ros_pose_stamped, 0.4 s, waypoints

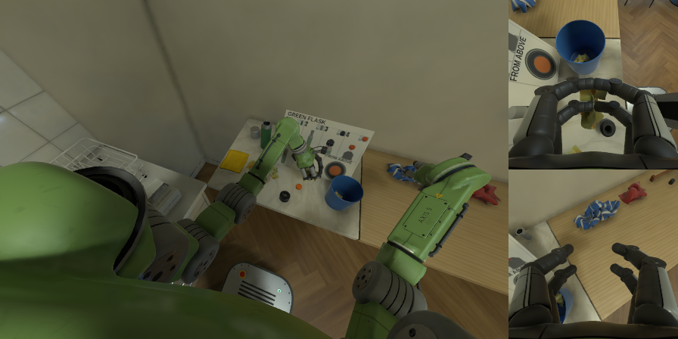R 607 -429 293, 60 -38 -71, -53 -85 0, 56, tips 18 -36 147, 18 36 146, -18 35 146, -18 -35 146. L 563 -85 202, -2 -64 -77, -100 3 0, 0, tips 18 5 131, 18 -4 132, -18 -5 129, -18 8 129. Base. Camera 101 24 802, 54 20 -82, 35 -94 0
right_pose: {position: {x: 0.6071, y: -0.4293, z: 0.2931}, orientation: {x: 0.888, y: -0.256, z: 0.367, w: 0.105}}
right_gripper: {position: 0.0556}
right_thumb: {thumb_x: 0.0184, thumb_y: -0.0361, thumb_z: 0.1469}
right_index: {index_x: 0.0184, index_y: 0.0355, index_z: 0.1465}
right_middle: {middle_x: -0.0184, middle_y: 0.0355, middle_z: 0.1465}
right_ring: {ring_x: -0.0184, ring_y: -0.0355, ring_z: 0.1465}
left_pose: {position: {x: 0.5626, y: -0.0847, z: 0.2021}, orientation: {x: 0.654, y: -0.677, z: 0.236, w: 0.242}}
left_gripper: {position: 0.0000}
left_thumb: {thumb_x: 0.0184, thumb_y: 0.0048, thumb_z: 0.1309}
left_index: {index_x: 0.0184, index_y: -0.0042, index_z: 0.1316}
left_middle: {middle_x: -0.0184, middle_y: -0.0055, middle_z: 0.1292}
left_ring: {ring_x: -0.0184, ring_y: 0.0085, ring_z: 0.1291}
base: {forward: 0.0000, left: 0.0000, turn_left: 0.000}

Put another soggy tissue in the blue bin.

right_pose: {position: {x: 0.6070, y: -0.4296, z: 0.2929}, orientation: {x: 0.888, y: -0.256, z: 0.367, w: 0.105}}
right_gripper: {position: 0.0559}
right_thumb: {thumb_x: 0.0184, thumb_y: -0.0358, thumb_z: 0.1461}
right_index: {index_x: 0.0184, index_y: 0.0357, index_z: 0.1466}
right_middle: {middle_x: -0.0184, middle_y: 0.0357, middle_z: 0.1466}
right_ring: {ring_x: -0.0184, ring_y: -0.0357, ring_z: 0.1466}
left_pose: {position: {x: 0.5903, y: -0.2130, z: 0.2007}, orientation: {x: 0.710, y: -0.598, z: 0.288, w: 0.236}}
left_thumb: {thumb_x: 0.0184, thumb_y: -0.0142, thumb_z: 0.1150}
left_index: {index_x: 0.0184, index_y: 0.0262, index_z: 0.1039}
left_middle: {middle_x: -0.0184, middle_y: 0.0205, middle_z: 0.1082}
left_ring: {ring_x: -0.0184, ring_y: -0.0176, ring_z: 0.1091}
